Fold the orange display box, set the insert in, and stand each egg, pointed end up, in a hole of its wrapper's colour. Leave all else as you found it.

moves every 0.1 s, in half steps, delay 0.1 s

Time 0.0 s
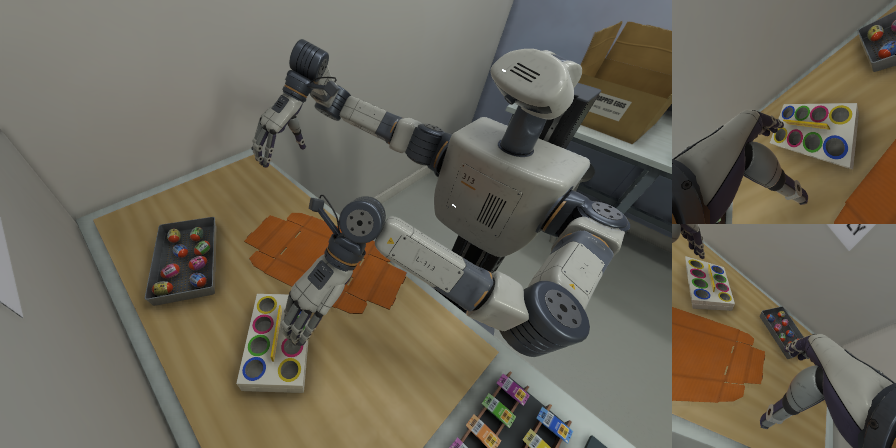C546 R468615423500600500425500434096t515488623i521606624m504606625r487607622l472604602e500618503 L489642328500600500575500566096t515512623i521394624m504394625r487393622l472396602e581617310

hold
R500498500 L500498500
R500490500e500490500 L500490500e500490500
R500478500e500478500 L500478500e500478500
R500468500e500466500 L500468500e500468500
R500460500e500460500 L500460500e500460500
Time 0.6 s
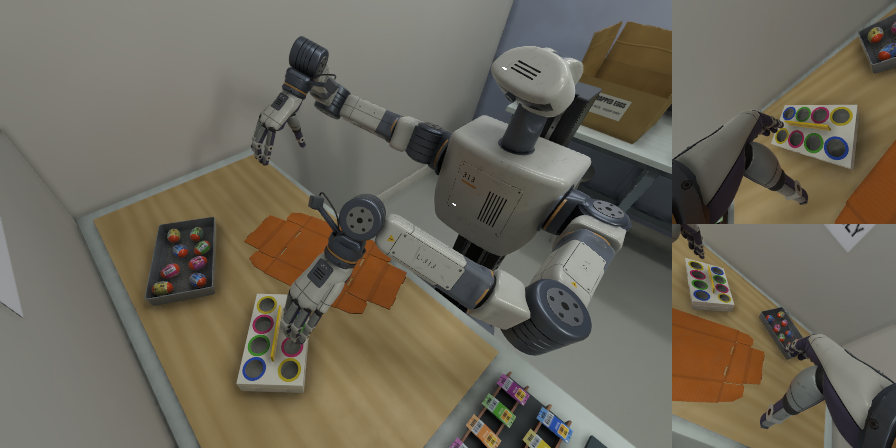C546 R468613423500600500425500434096t515488623i521606624m504606625r487607622l472604602e500615503 L489639328500600500575500566096t515512623i521394624m504394625r487393622l472396602e581614310

R500450500e498454498 L500452500e500454500
R500444500e498450494 L500444500e500448502
R500454500e498458496 L500454500e500456502
R502464500e500466500 L500464500e500466500
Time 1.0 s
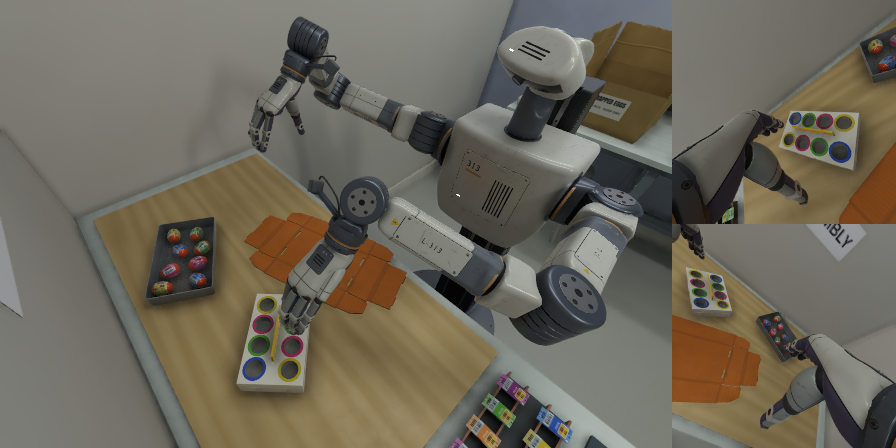C546 R468603423500600500425500434096t515488623i521606624m504606625r487607622l472604602e499606503 L489629328500600500575500566096t515512623i521394624m504394625r487393622l472396602e581605310

R500466500e500464500 L500464500e500466500
R498464500e500464502 L500464500e500464500
R500462500e500462500 L500462500e500462500
R500462500e500462500 L500462500e500460500
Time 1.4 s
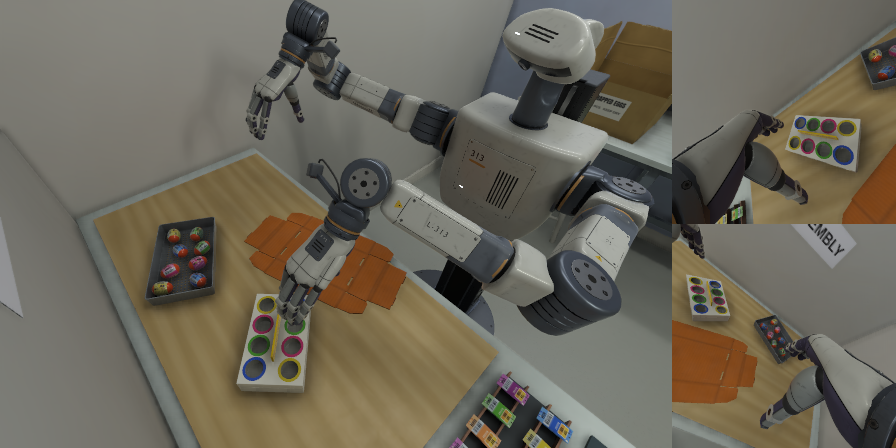C546 R468595423500600500425500434096t515488623i521606624m504606625r487607622l472604602e499599503 L489622328500600500575500566096t515512623i521394624m504394625r487393622l472396602e581597310

R500460500e500462500 L500460500e500460500
R500462500e500462500 L500462500e500462500
R500462500e500462500 L500462500e500462500
R500466500e500464502 L500466500e500464500
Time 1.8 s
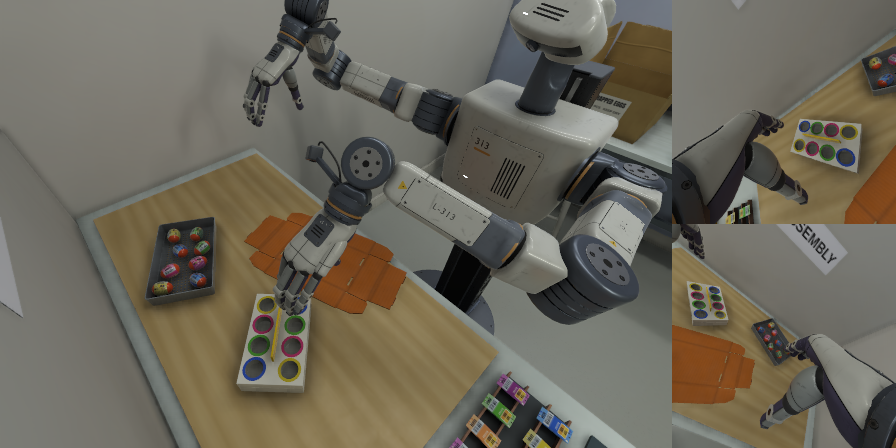C546 R468587423500600500425500434096t515488623i521606624m504606625r487607622l472604602e499590502 L489613328500600500575500566096t515512623i521394624m504394625r487393622l472396602e581589310

R500462500e500460500 L500462500e500462500
R500460500e500460500 L500460500e500460500
R500462500e500462500 L500462500e500462500
R500462500e500462500 L500462500e500462500
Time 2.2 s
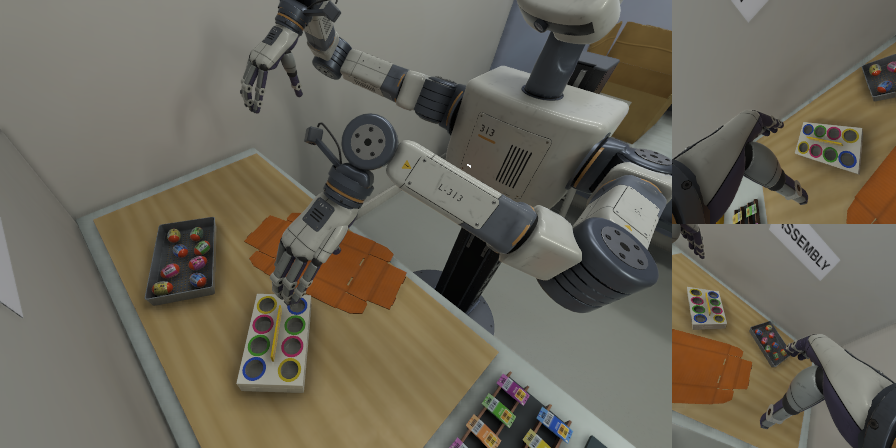C546 R468579423500600500425500434096t515488623i521606624m504606625r487607622l472604602e499582503 L489605328500600500575500566096t515512623i521394624m504394625r487393622l472396602e581581310

R500464500e500462502 L500462500e500462500
R500460500e500460502 L500460500e500460500
R500458500e500458500 L500458500e500458500
R500458500e500458500 L500458500e500458500
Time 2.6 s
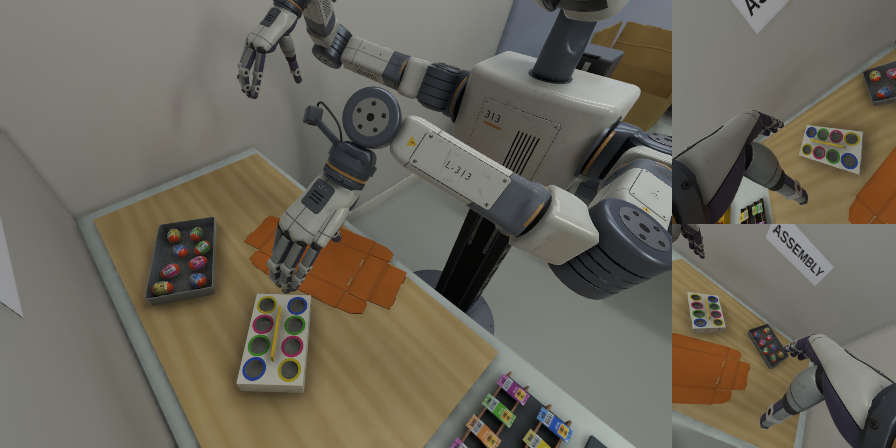C546 R468571423500600500425500434096t515488623i521606624m504606625r487607622l472604602e499574503 L489597328500600500575500566096t515512623i521394624m504394625r487393622l472396602e581573310

R500460500e500458502 L500460500e500458500
R500462500e502458504 L500462500e500460498
R500466500e504460506 L500468500e502462498
R500476500e504470506 L500478500e502472498
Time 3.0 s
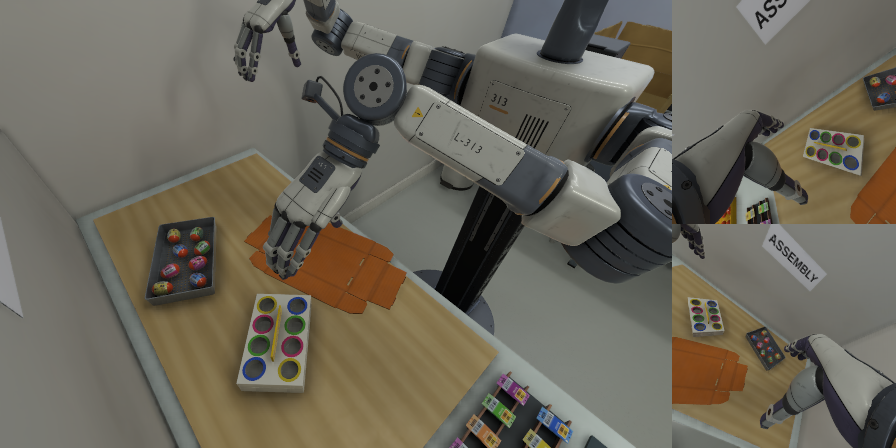C546 R468562423500600500425500434096t515488623i521606624m504606625r487607622l472604602e499565503 L489589328500600500575500566096t515512623i521394624m504394625r487393622l472396602e581564310

R500488500 L500488500
R500496500
hold
hold
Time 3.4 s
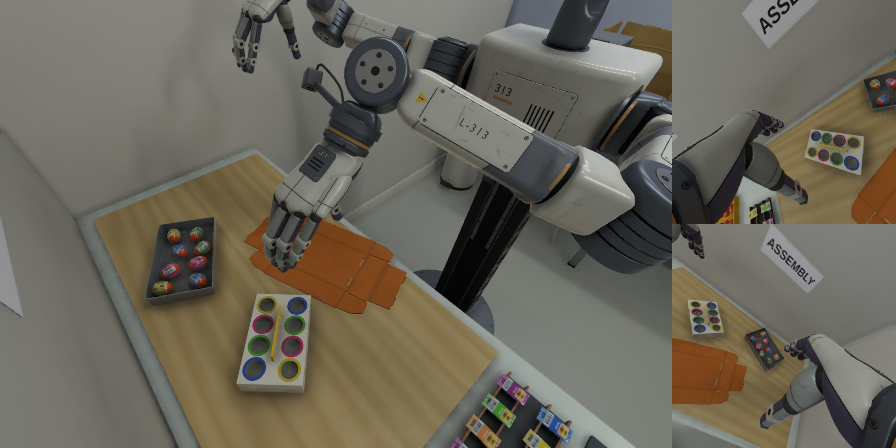C546 R468559423500600500425500434096t515488623i521606624m504606625r487607622l472604602e500562504 L489586328500600500575500566096t515512623i521394624m504394625r487393622l472396602e581561310

hold
hold
B500495498
L500500500 B500482493
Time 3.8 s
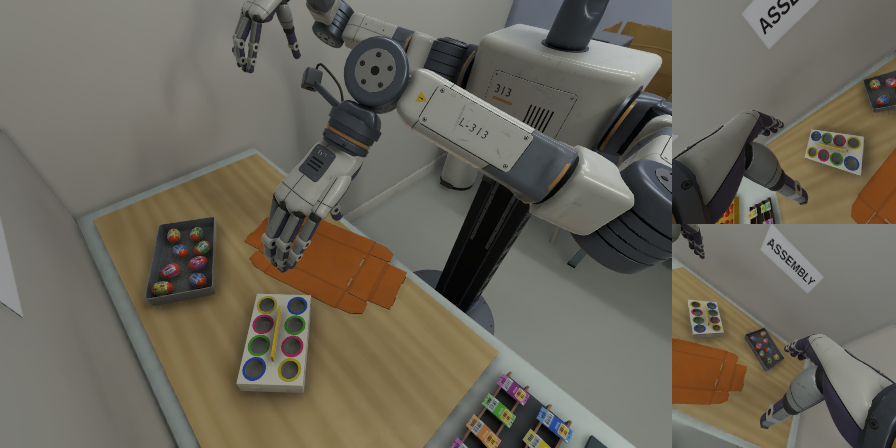C546 R468559423500600500425500434096t515488623i521606624m504606625r487607622l472604602e500562503 L489586328500600500575500566096t515512623i521394624m504394625r487393622l472396602e581561310

B500466486
B500454480
B501449478
B502453480
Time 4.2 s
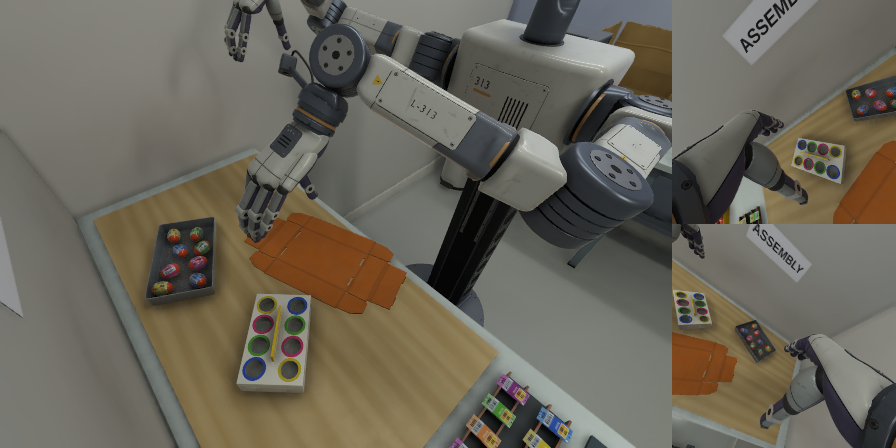C546 R459559441500600500422500438096t515488623i521606624m504606625r487607622l472604602e495562517 L476586344500600500578500562096t515512623i521394624m504394625r487393622l472396602e569561320

B502463485
B501481492
hold
hold
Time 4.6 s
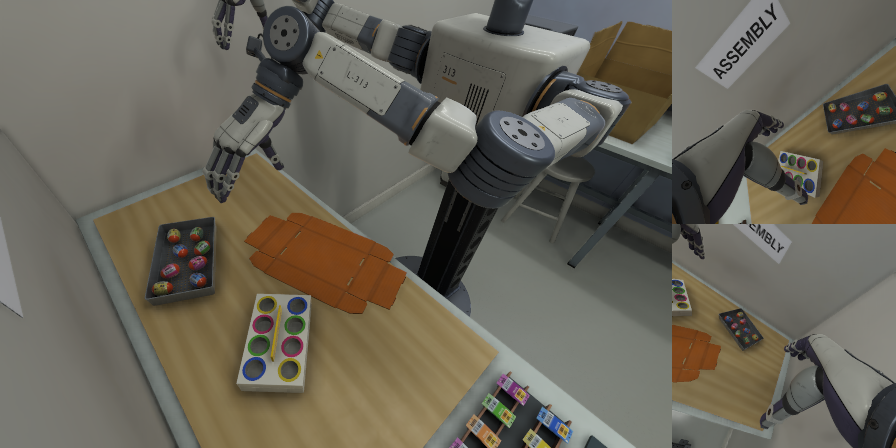C546 R449560458501600499420500441096t515488623i521606624m504606625r487607622l472604602e488562534 L462586361501600499581500559096t515512623i521394624m504394625r487393622l472396602e553561335

hold
hold
hold
hold
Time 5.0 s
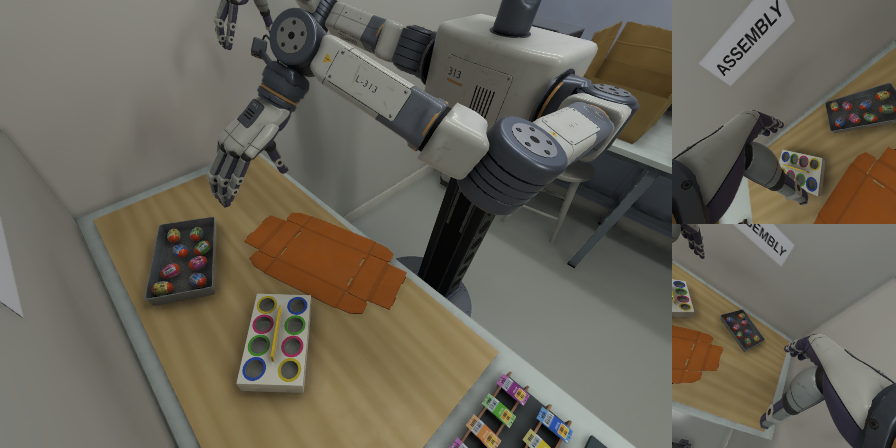C546 R451559456500600500420500440096t515488623i521606624m504606625r487607622l472604602e489562533 L464586359500600500580500559096t515512623i521394624m504394625r487393622l472396602e554561334

hold
hold
hold
Li499500500m500508500r500503501
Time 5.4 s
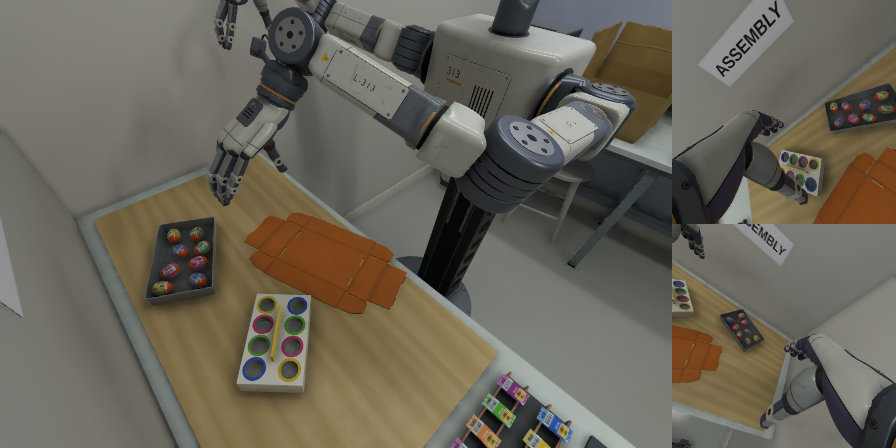C546 R451559456500600500420500441096t515488623i521606624m504606625r487607622l472604602e489562534 L464586359500600500580500559096t515512623i521394624m504394625r487393622l472396602e554561334

Li497500500m500530494r500525500l501510505
Li495500500m501553474r501555484l504540505
Li495500500m502552453r502559458l507562484
Lm502531457r502539446l506552457
